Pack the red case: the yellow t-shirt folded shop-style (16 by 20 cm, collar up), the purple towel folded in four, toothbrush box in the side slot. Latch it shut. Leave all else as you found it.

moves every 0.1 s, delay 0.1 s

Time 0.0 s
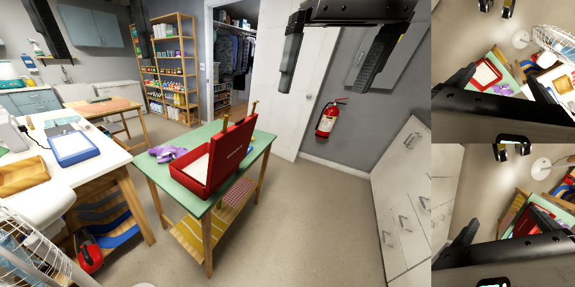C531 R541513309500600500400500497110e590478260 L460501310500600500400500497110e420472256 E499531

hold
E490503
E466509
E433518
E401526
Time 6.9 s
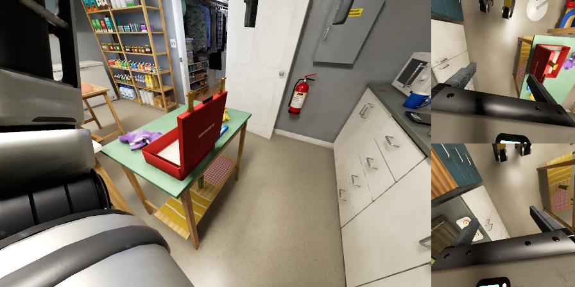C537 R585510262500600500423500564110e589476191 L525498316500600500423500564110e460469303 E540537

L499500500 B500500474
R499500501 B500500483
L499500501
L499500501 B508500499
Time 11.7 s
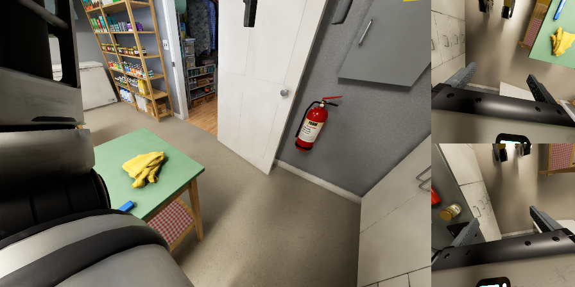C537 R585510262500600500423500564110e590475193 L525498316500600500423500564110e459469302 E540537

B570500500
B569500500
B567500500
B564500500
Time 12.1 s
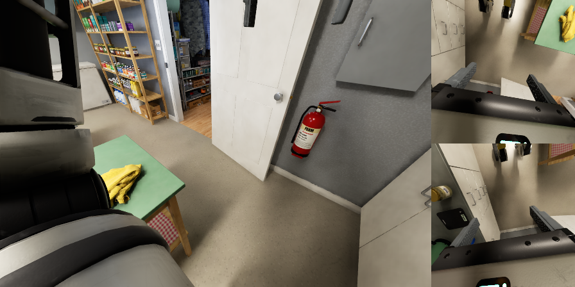C537 R585510262500600500423500564110e589475193 L525498316500600500423500564110e459469302 E540537

B560500500
B557500500
B553500500
B549500500
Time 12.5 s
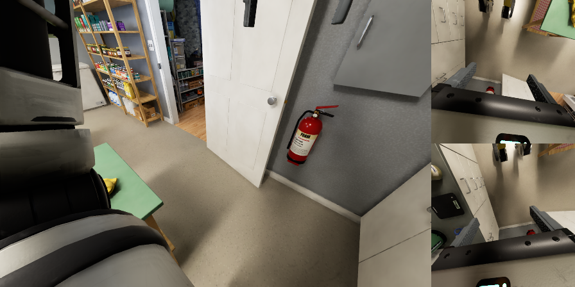C537 R585510262500600500423500564110e591475195 L525498316500600500423500564110e461469304 E540537

B544500500
B539500500
B533500500
B527500500
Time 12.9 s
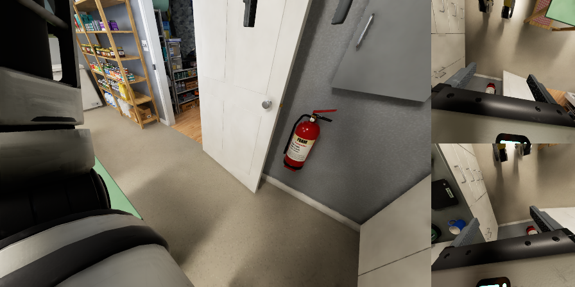C537 R585510262500600500423500564110e590475194 L525498316500600500423500564110e460469303 E540537

B521500500
B515500500
B509500500
hold
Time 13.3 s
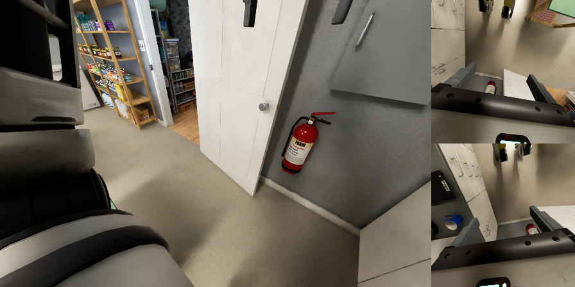C537 R585510262500600500423500564110e590475193 L525498316500600500423500564110e459469302 E540537

hold
hold
B502500502
B507500507
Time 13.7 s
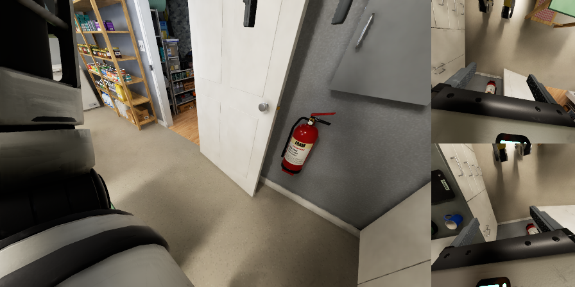C537 R585510262500600500423500564110e590475193 L525498316500600500423500564110e459469302 E540537

B512500514
B518500521
B523501528
B528501534
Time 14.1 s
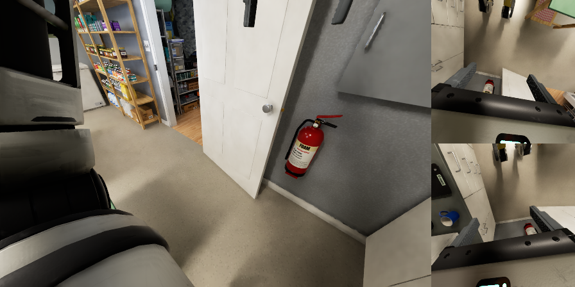C537 R585510262500600500423500564110e591475196 L525498316500600500423500564110e459469303 E540537

R500500502 B533501540
B538501546
L500500501 B542502551
B546503556
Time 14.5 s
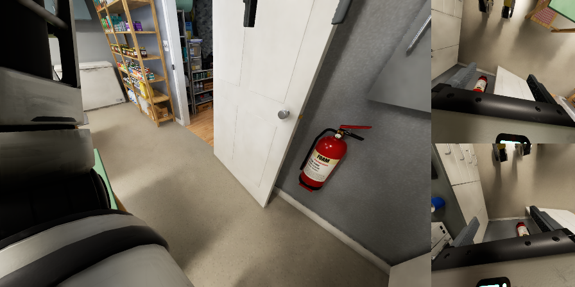C537 R585510262500600500423500564110e592475197 L525498316500600500423500564110e459469304 E540537

B550503561
L499501501 B553503566
B556504570
B559504573
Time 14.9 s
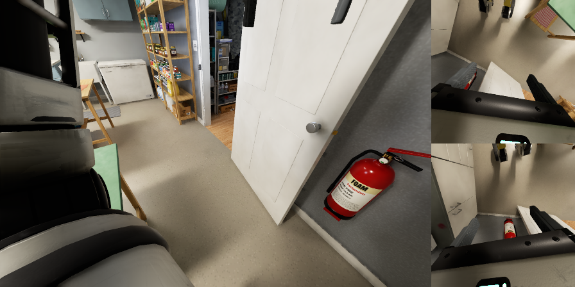C537 R585510262500600500423500564110e592475199 L524499316500600500423500564110e458470304 E540537

B562504576
L500500501 B564504578
B566505580
R499500501 B567505582
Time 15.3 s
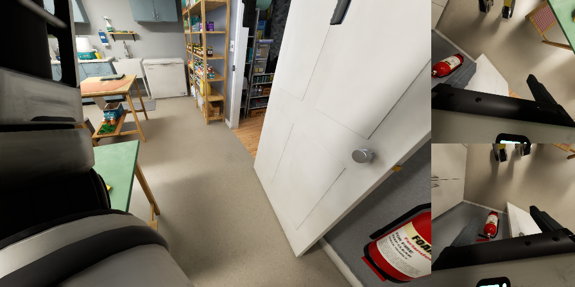C537 R585510262500600500423500564110e592475199 L524498316500600500423500564110e458470304 E540537

B567505583
B567505583
B567506582
B567505582
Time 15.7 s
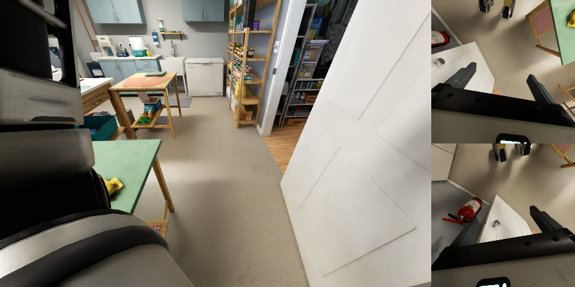C537 R585510263500600500423500564110e592475200 L524498316500600500423500564110e458470304 E540537

R499500501 B566505581
B564505579
B562504576
B560504573
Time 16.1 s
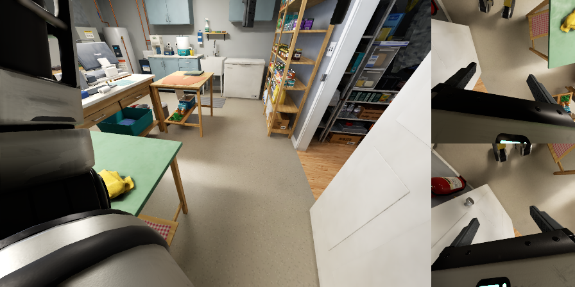C537 R585510263500600500423500564110e589475194 L524498316500600500423500564110e458469302 E540537

B557504570
B554503566
B550503562
B546503557
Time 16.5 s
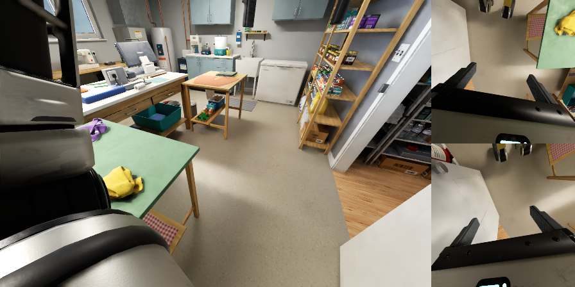C537 R585510263500600500423500564110e589475193 L524499316500600500423500564110e458469302 E540537

B542502552
B538501547
R500500498 B533501541
B528501534
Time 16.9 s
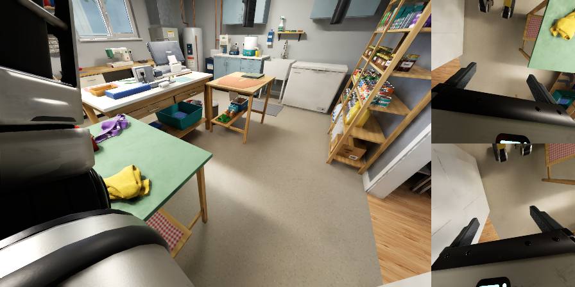C537 R585510263500600500423500564110e591475196 L524499316500600500423500564110e458469303 E540537

B523500528
L500500499 B518500522
B513500516
R500500499 B507500509
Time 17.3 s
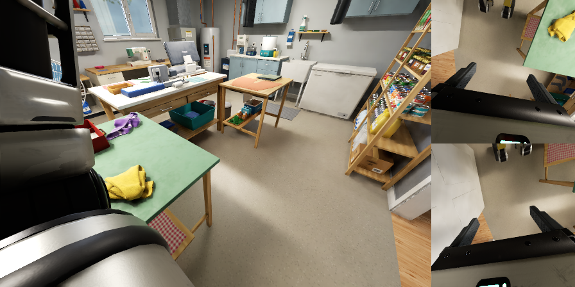C537 R585510262500600500423500564110e590475194 L525499316500600500423500564110e459469302 E540537

L500499499 B503500503
B505500500
B512500499
B519500500
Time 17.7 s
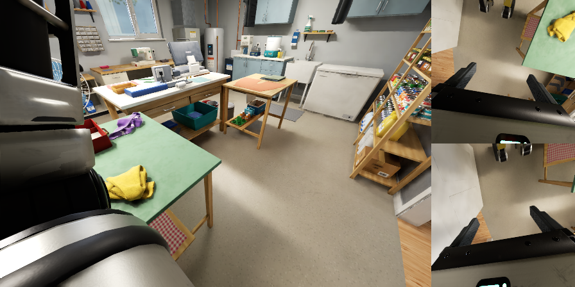C537 R585510262500600500423500564110e590476193 L525498316500600500423500564110e459470303 E540537

B526500501
B532500501
B538500500
B544500500
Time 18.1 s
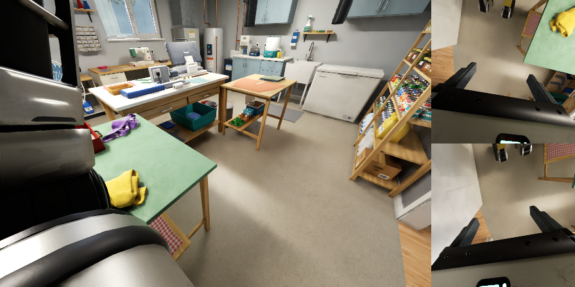C537 R585510262500600500423500564110e591476195 L525498316500600500423500564110e461469304 E540537

B549500500
B553500500
B558500501
B562500501
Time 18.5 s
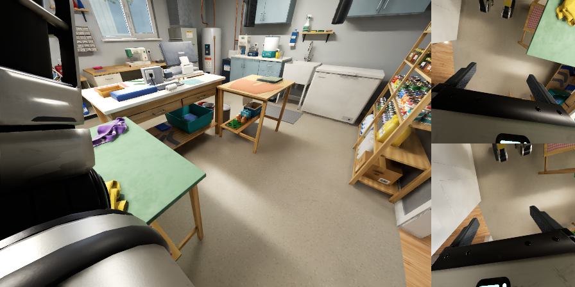C537 R585510262500600500423500564110e590476193 L525498316500600500423500564110e459469302 E540537

B565500501
B567500500
B569500500
B570500500
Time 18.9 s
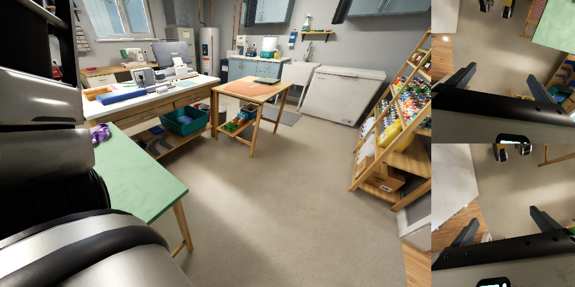C537 R585510262500600500423500564110e590476193 L525498316500600500423500564110e459469302 E540537

B571500501
B571500501
B570500501
B569500500
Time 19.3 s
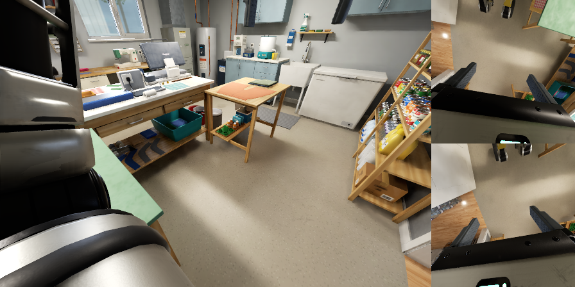C537 R585510262500600500423500564110e590476193 L525498316500600500423500564110e459469302 E540537

B567500500
B564500501
B561500501
B557500500
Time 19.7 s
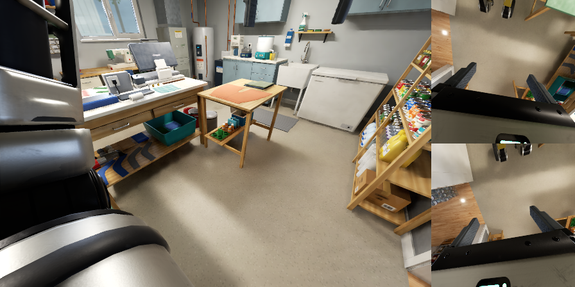C537 R585510262500600500423500564110e592476195 L525498316500600500423500564110e461469305 E540537

B552500500
B547500501
B543500501
B537500500
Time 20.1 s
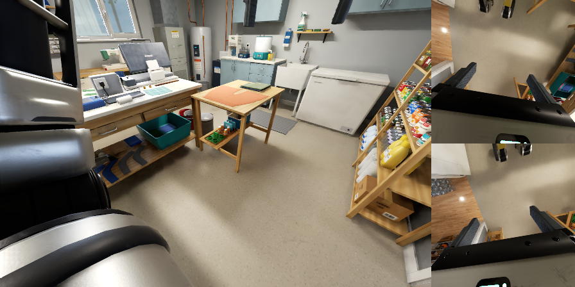C537 R585510262500600500423500564110e591476195 L525498316500600500423500564110e460469304 E540537

B531500500
B524500500
B517500500
B511500500
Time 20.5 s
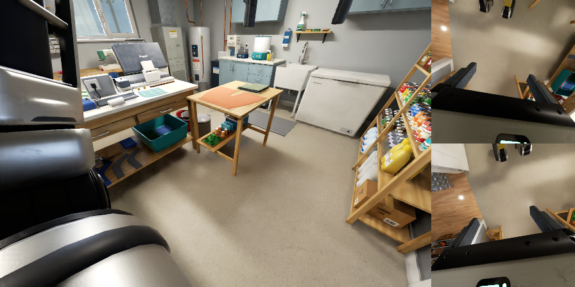C537 R585510262500600500423500564110e590475193 L525498316500600500423500564110e459469303 E540537

hold
B503500503
B507500509
B514501517
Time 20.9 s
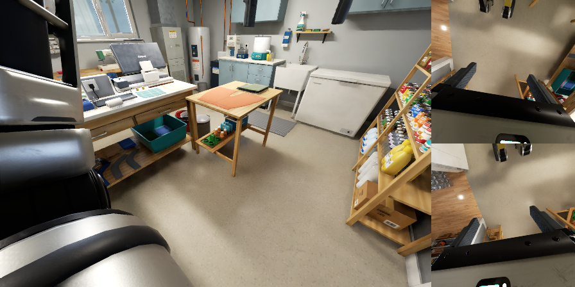C537 R585510262500600500423500564110e590476193 L525498316500600500423500564110e459469302 E540537

B521501523
L500501502 B526501529
R500500501 B531501536
B536501542
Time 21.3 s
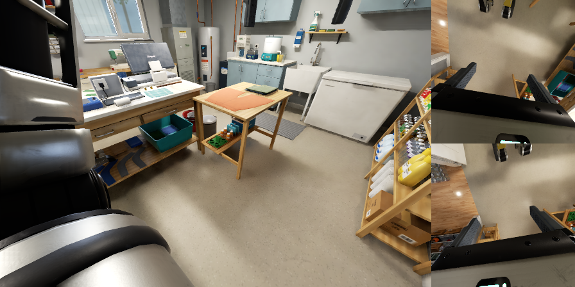C537 R585510262500600500423500564110e591476196 L525498316500600500423500564110e459469303 E540537

B541501547
B545502552
B549503558
L499500501 B553503563
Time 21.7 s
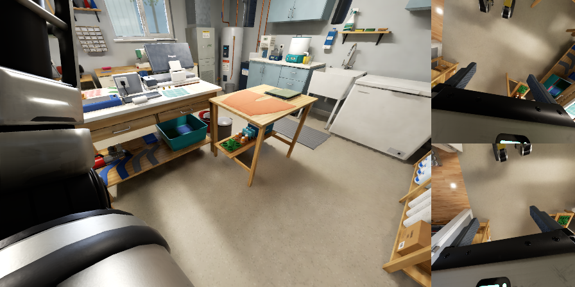C537 R585510262500600500423500564110e589475193 L525498316500600500423500564110e459469302 E540537

B557503567
B560504570
R500500501 B563505573
B566505576
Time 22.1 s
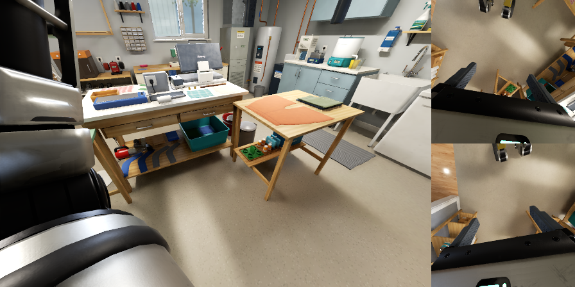C537 R585510262500600500423500564110e592475199 L524498316500600500423500564110e458470304 E540537

B568505579
R500500501 B569505581
B570505582
B570505583
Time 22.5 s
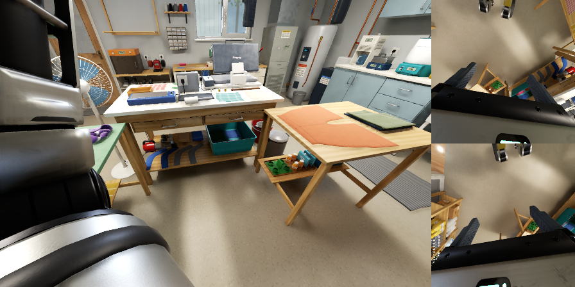C537 R585510262500600500423500564110e589475194 L524498316500600500423500564110e458470302 E540537

B570506583
B570506582
B570505581
B569505580
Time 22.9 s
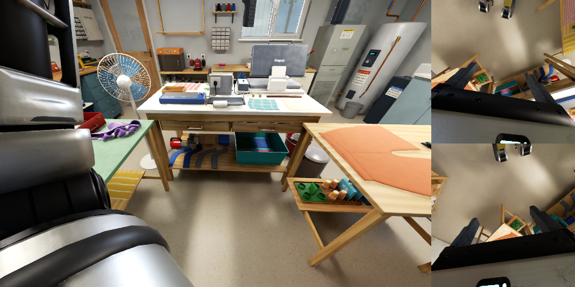C537 R585510263500600500423500564110e593475200 L524498316500600500423500564110e459470304 E540537

B567505579
B564504576
B562504573
B559504569
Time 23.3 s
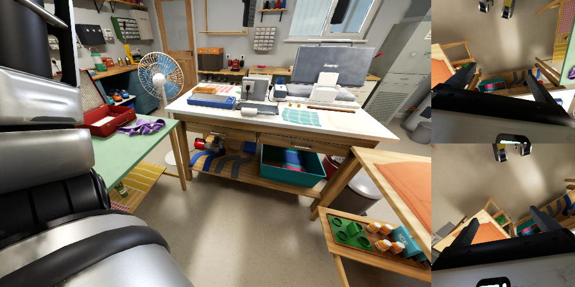C537 R585510263500600500423500564110e592475199 L524498316500600500423500564110e458469304 E540537

B556503565
B552503560
B548503556
B543502551
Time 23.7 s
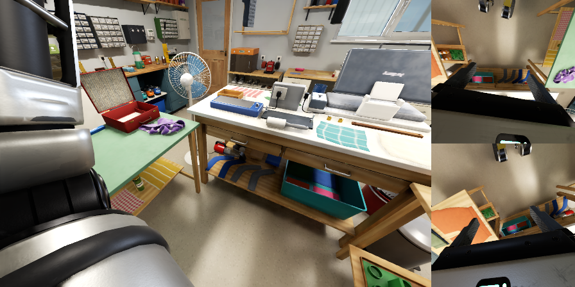C537 R585510263500600500423500564110e589475193 L525498316500600500423500564110e458469302 E540537

B538501545
B533501539
R500500498 L500500499 B529501534
B523501528
